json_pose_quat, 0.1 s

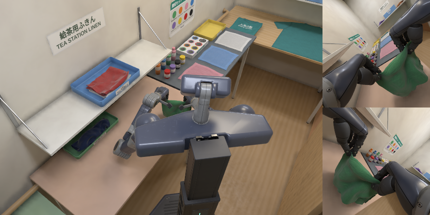R 488 -56 162, 41 7 -91, 91 9 41, 0, tips 15 34 124, 21 49 125, 5 49 126, -13 47 122, -28 49 109. L 518 70 182, 38 -18 -91, -75 51 -42, 0, tips 16 -38 126, 23 -51 126, 4 -51 126, -13 -47 121, -28 -49 109. Base. Camera -608 246 1279, 69 -9 -72, -13 -99 0
{"right": {"position": [0.488, -0.056, 0.162], "rotation": [0.130, 0.652, 0.728, 0.167], "gripper": 0.000, "thumb": [0.015, 0.034, 0.124], "index": [0.021, 0.049, 0.125], "middle": [0.005, 0.049, 0.126], "ring": [-0.013, 0.047, 0.122], "little": [-0.028, 0.049, 0.109]}, "left": {"position": [0.518, 0.070, 0.182], "rotation": [0.127, -0.461, 0.860, -0.175], "gripper": 0.000, "thumb": [0.016, -0.038, 0.126], "index": [0.023, -0.051, 0.126], "middle": [0.004, -0.051, 0.126], "ring": [-0.013, -0.047, 0.121], "little": [-0.028, -0.049, 0.109]}, "base": [0.000, 0.000, 0.000]}

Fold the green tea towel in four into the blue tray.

{"right": {"position": [0.486, -0.061, 0.172], "rotation": [0.131, 0.618, 0.755, 0.177], "thumb": [0.018, 0.064, 0.111], "index": [0.019, 0.033, 0.118], "middle": [0.005, 0.041, 0.121], "ring": [-0.012, 0.048, 0.122], "little": [-0.028, 0.050, 0.109]}, "left": {"position": [0.505, 0.066, 0.191], "rotation": [0.132, -0.499, 0.838, -0.178], "thumb": [0.018, -0.071, 0.110], "index": [0.019, -0.033, 0.119], "middle": [0.005, -0.042, 0.121], "ring": [-0.013, -0.046, 0.121], "little": [-0.028, -0.050, 0.109]}}
